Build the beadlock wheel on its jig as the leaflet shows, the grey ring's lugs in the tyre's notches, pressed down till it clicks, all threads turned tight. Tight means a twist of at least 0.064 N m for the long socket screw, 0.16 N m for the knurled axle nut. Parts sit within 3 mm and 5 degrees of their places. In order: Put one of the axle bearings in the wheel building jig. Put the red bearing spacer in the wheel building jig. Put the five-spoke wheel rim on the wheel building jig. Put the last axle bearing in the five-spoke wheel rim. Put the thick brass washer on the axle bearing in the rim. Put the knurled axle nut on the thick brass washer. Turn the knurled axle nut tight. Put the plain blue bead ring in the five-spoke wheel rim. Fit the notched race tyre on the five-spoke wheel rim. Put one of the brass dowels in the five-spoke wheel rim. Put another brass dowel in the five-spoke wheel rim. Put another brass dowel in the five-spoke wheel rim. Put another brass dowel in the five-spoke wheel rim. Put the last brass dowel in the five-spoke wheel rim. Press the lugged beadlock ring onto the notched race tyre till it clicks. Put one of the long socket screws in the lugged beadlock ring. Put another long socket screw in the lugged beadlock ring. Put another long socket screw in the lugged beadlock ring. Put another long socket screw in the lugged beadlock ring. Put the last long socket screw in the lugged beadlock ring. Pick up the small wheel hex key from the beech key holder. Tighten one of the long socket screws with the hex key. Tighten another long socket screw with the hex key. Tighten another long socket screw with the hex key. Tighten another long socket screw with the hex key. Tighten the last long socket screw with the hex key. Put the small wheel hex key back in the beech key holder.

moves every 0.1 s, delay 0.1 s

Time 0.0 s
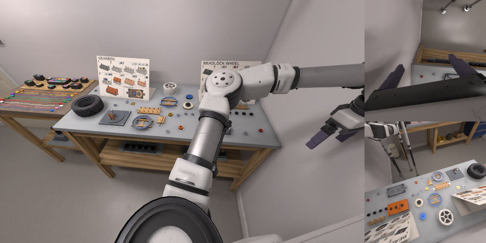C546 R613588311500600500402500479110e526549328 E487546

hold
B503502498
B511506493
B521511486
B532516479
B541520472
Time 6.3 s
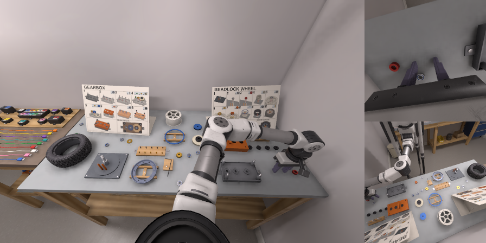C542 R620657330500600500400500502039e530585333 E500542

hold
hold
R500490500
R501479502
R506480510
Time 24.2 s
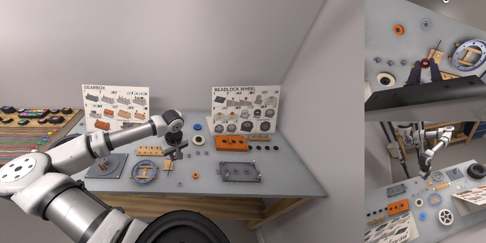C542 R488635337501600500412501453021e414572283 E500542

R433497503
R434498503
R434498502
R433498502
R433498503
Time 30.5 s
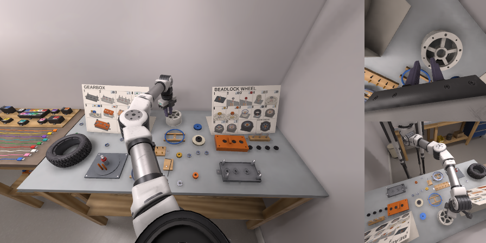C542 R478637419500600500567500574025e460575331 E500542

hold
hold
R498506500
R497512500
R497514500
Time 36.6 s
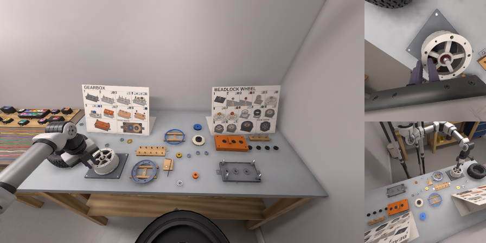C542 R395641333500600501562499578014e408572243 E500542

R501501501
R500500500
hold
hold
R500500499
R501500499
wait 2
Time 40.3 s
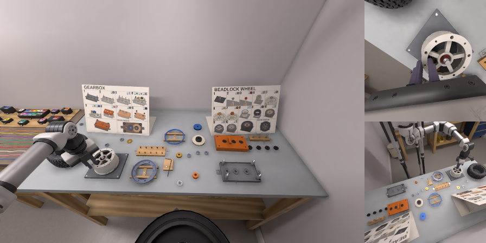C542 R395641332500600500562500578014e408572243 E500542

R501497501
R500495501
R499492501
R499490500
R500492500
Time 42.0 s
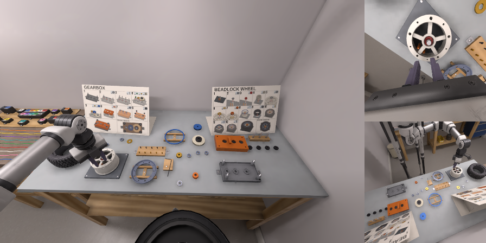C542 R411633331500600500563500578026e408568241 E500542

R567500496500501499500
R567500496
R567500496
R567500497
R567500496500501499500
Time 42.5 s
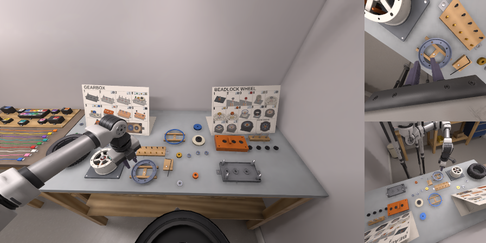C542 R447632328500600500563500577026e409564247 E500542

R567500496e503496540
R566499496e506497547
R566500496e511495554
R567500496500501500500e515496560
R567500496e523496565
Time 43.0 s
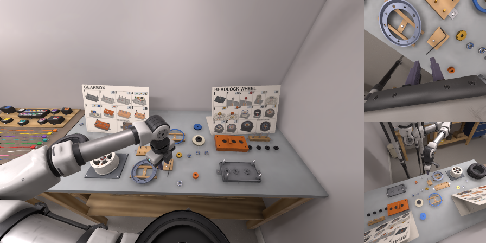C542 R483632326500600500564500577026e412561270 E500542

R567500496500501499500
R566500496
R566499495
R567499495
R567500496500501499500
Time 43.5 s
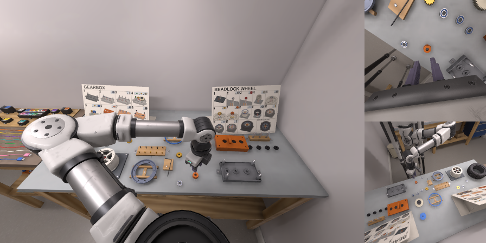C542 R518632323500600500565500576026e431557305 E500542

R567500496e561500549
R567500495e565503543
R566500495e567503535
R566499495500501499500e568502527
R566499495e567504521
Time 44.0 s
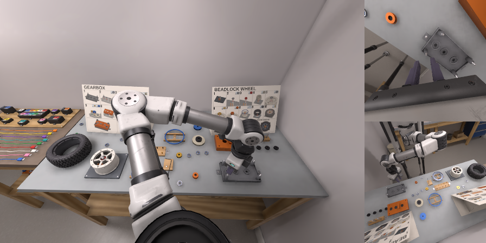C542 R554632320500600500566500575026e466557330 E500542

R562499496
R539500498
hold
R500500501
hold
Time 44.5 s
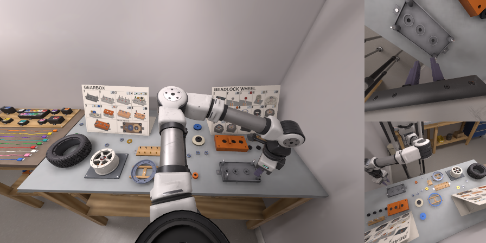C542 R578632318500600500566500575026e491558337 E500542

R500500500
B500502500
B499507500
B499512500
B499517500
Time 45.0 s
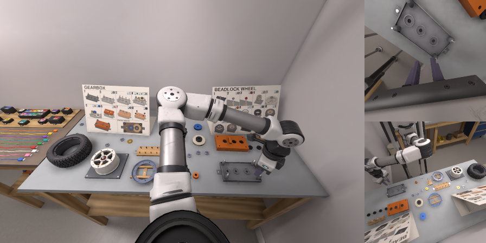C542 R578632318500600500566500575026e490558336 E500542

B500522500
B500526500
B499530500
B498533500
B499536500
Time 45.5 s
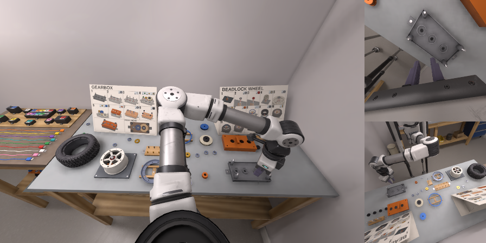C542 R578632318501600500566500575026e490558336 E500542

B499538500
B499541500
B498543500
B498543500
B499543501
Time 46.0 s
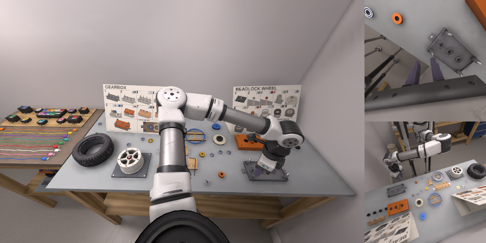C542 R578632318501600500566500575026e490558336 E500542

B499543501
B499543500
B499541500
B499539500
B498536500
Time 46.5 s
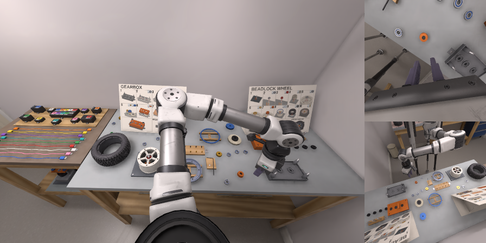C542 R578632318501600500566499575026e491558337 E500542

B499533500
B499530500
B499526500
B499522500
B500517500
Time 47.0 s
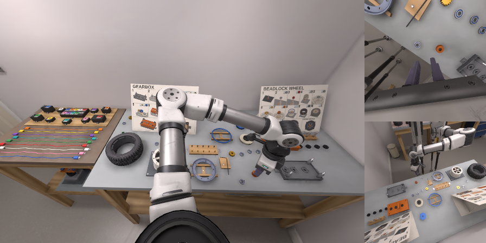C542 R578632318501600500566500575026e491558336 E500542

B500513500
B500508500
hold
hold
hold
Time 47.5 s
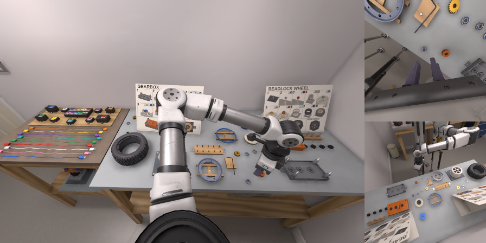C542 R578632318501600500566499575026e491558336 E500542

hold
hold
R499508500500500500513
R499517500
R499521500
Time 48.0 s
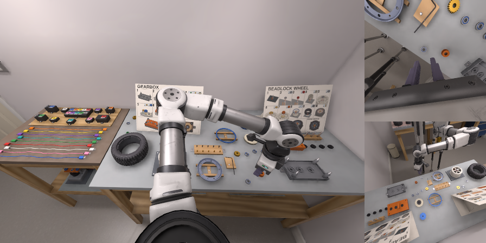C542 R578633318501600500566499575026e490559337 E500542

R499520500
R498520500
R498520500
R499520500
R499521500
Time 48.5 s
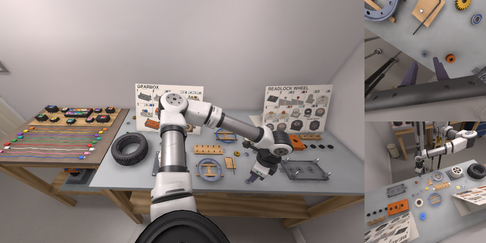C542 R577644318501600500566500575039e491564338 E500542

R499521501
R498520501
R499517500500501500500
R500513499
R500507500500500500500
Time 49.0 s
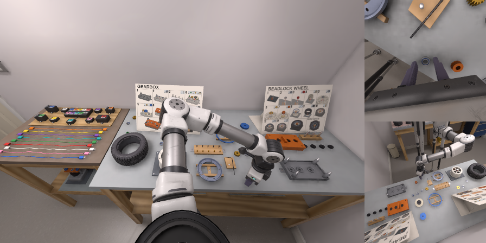C542 R576655318500600500567500574039e492570339 E500542

hold
hold
hold
R500499500500500500494
hold
R500500500
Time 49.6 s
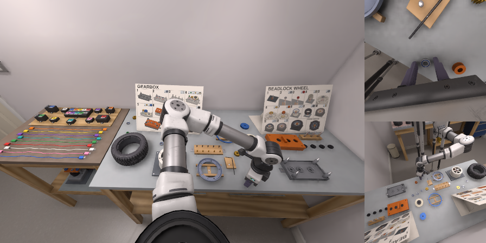C542 R576656318500600500567500574039e492570339 E500542

hold
R500500500500500500494
hold
R500500500500500500494
hold
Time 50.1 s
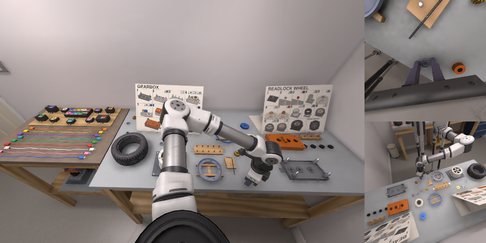C542 R576656318500600500567500574027e492570339 E500542

R500500500500500500494
hold
R500497500
R500492500
R490480502
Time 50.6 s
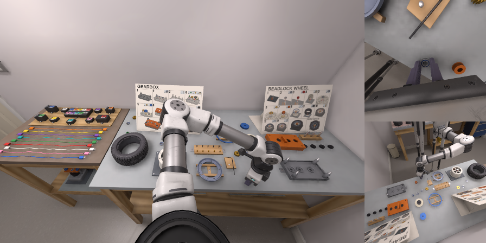C542 R576656318500600500567500574022e492570339 E500542

R471465507
R454460512
R445468515
R440479516e436488475
R437487517e435492469
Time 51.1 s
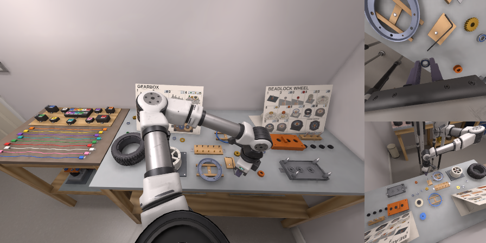C542 R560640323501600500567499574022e472560333 E500542

R435491516500500501500e437495464
R434492516
R435492517
R435492517
R434492517
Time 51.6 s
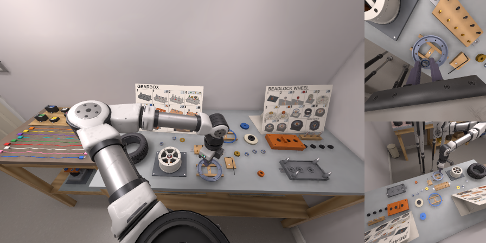C542 R525635332501600500567499574022e438557313 E500542

R434494517
R434496517
R434497517e476505457
R449499513500500501500e483506469
R475502506
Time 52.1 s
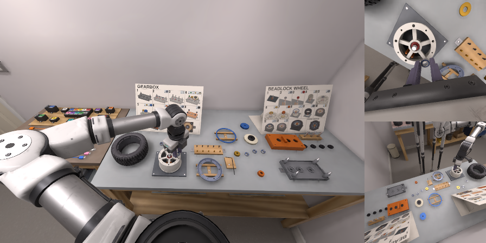C542 R490632342501600500567499574022e419558287 E500542

R495503502
hold
hold
hold
R501504500
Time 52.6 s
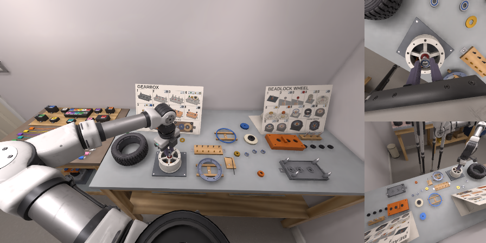C542 R484633343500600500567500574022e417559284 E500542

R501508499
R500508499
R500507500
R500509500
R501512500
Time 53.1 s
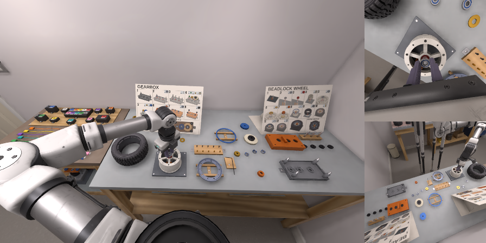C542 R484636343500600500567500574022e417560284 E500542

R501511500
R501506500
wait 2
R501501500500500500510
R501501500500500500506
hold
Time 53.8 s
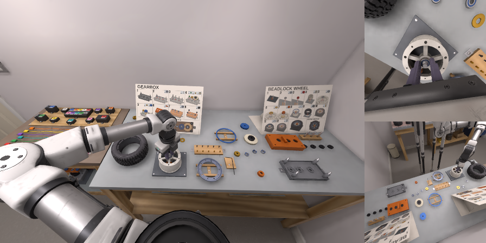C542 R484640343500600500567500574022e417562285 E500542

hold
R500499500
R500495500
R500493500
R500495500
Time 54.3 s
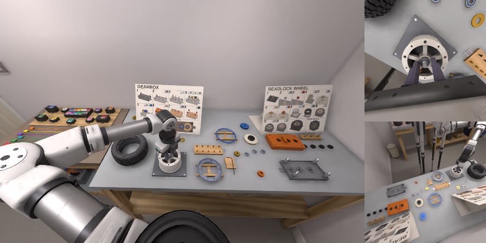C542 R484639343500600500567500574028e417562285 E500542

hold
hold
hold
R500500500500500499494
hold
R500500500500500500500
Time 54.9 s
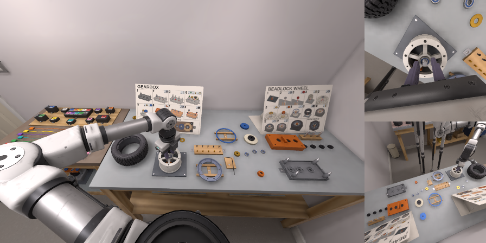C542 R484638343500600500567500574028e417561285 E500542

hold
R500500500500500500494
R500500500500500500493
hold
hold
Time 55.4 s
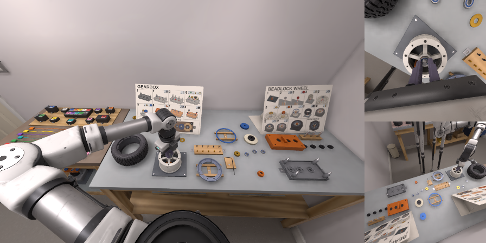C542 R484638343500600500567500574015e417561285 E500542

R500502500
R500505500
R500508500
R500509500
R500513500
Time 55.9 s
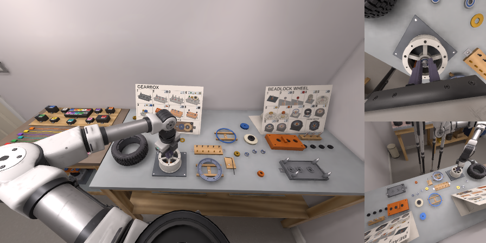C542 R484639343500600500567500574015e417562285 E500542

R500518500
R500517500
R500515500
R500511500
R500505500
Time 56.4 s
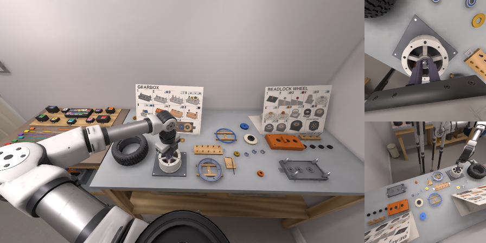C542 R484640344500600500567500574015e417563286 E500542

R500501500
hold
hold
R500490500500500500533
R501480503
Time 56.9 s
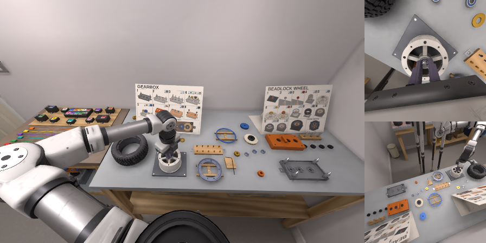C542 R484640343500600500567500574015e417562285 E500542

R507481518
R515488537
R519496548
R521504551
R520515549e526517542
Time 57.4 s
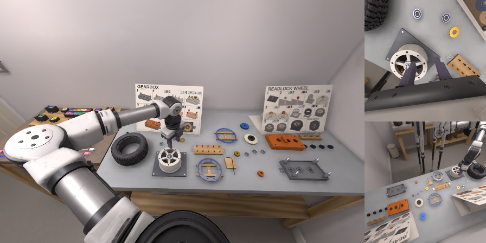C542 R490633359500600499567500574048e423560296 E500542

R518525546
R517533543
R516534540
R510528525
R503519509
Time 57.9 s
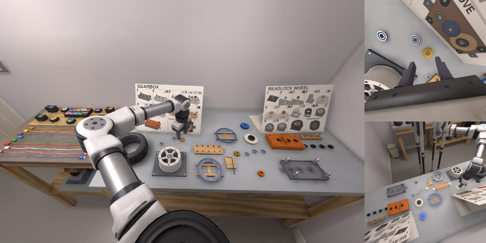C542 R500647382500600499567501574048e438570316 E500542

R499509500
hold
hold
hold
R500508501
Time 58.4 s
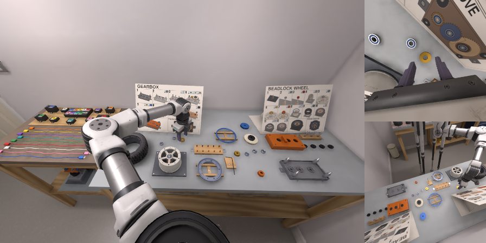C542 R500650382500600500567500574048e440573318 E500542

R499515502
R499515502
R500510501
R500507500
R500506500
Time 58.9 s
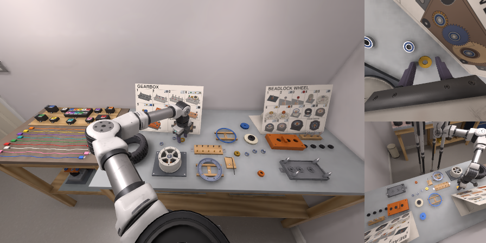C542 R500656383500600500567500574048e440576319 E500542

R500504500
hold
hold
R500502500500500500494
hold
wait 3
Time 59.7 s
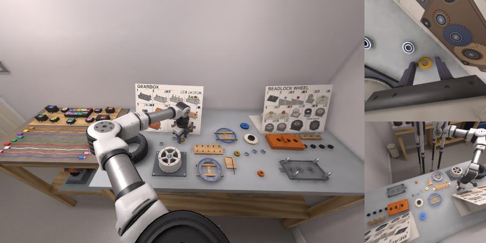C542 R500657383500600500567500574045e440576319 E500542

R501502500500500500494
hold
R501502500500500500494
hold
R501502500500500500494
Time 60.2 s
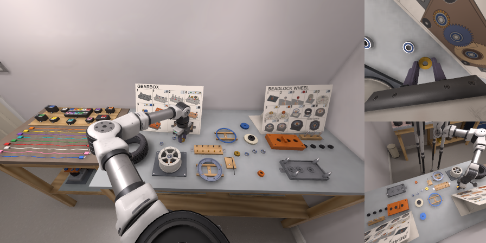C542 R500657383500600500567500574031e440576319 E500542

hold
hold
R500499500
R500493500500500500494
R498482493
R493470481
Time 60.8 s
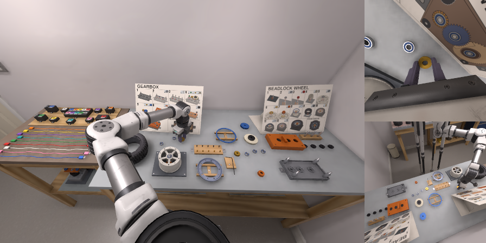C542 R500655382500600500567500574030e440576318 E500542

R488464472
R488462469
R488466469
R487470467
R485478463
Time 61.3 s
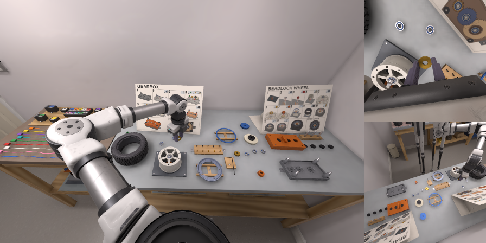C542 R494637368500600500567500574030e431564307 E500542

R483488459e477493464
R483496456
R482499454
R486501464
R493503483
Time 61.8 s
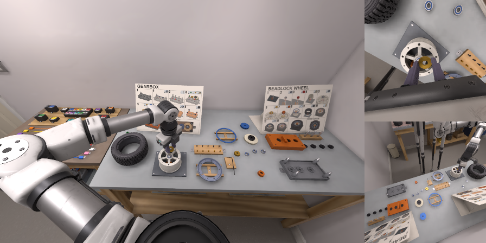C542 R485632345500600500567500575030e419559288 E500542

R499504497
hold
hold
hold
hold
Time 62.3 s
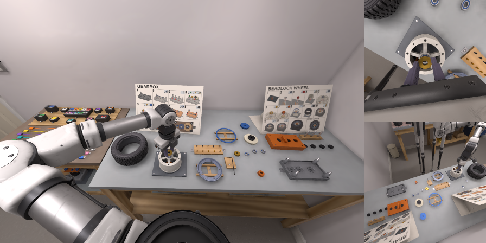C542 R484633343500600500567500575030e417559284 E500542

R500503500
R500506499
R500507499
R500506500
R500508500
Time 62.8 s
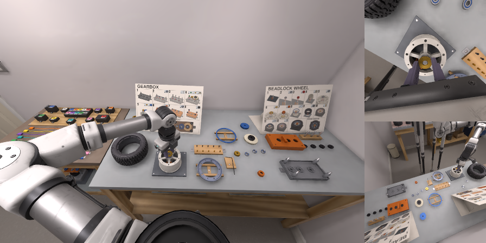C542 R484635343500600500567500575030e417560284 E500542

R500509500
R500509500
R500506500
R500503500
hold
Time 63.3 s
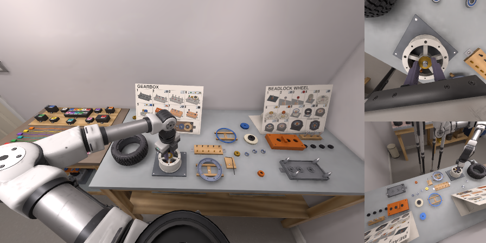C542 R484639343500600500567500575030e417561285 E500542

hold
R500500500500500500510
hold
hold
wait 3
R500498500
